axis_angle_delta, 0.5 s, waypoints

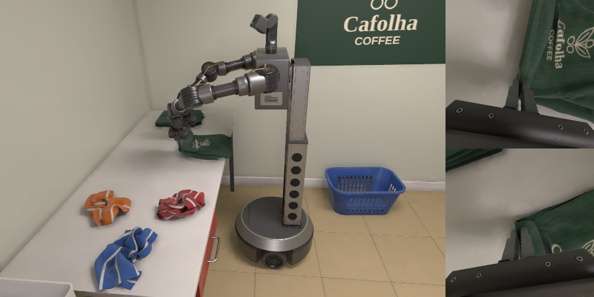R 598 -100 875, 7 -34 -94, -100 0 -7, 7. L 599 111 875, 6 -35 -94, -100 0 -7, 7. Base. Camera 81 1773 1723, 13 -88 -46, -99 -13 -4

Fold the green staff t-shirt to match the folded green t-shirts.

right position: -0.2 0.0 0.1; rotation: -0.14 -0.95 0.27 0.2; gripper: 0.7
left position: -0.2 0.0 0.2; rotation: 0.06 -0.98 0.16 0.2
base: 4.9 0.0 -0.2
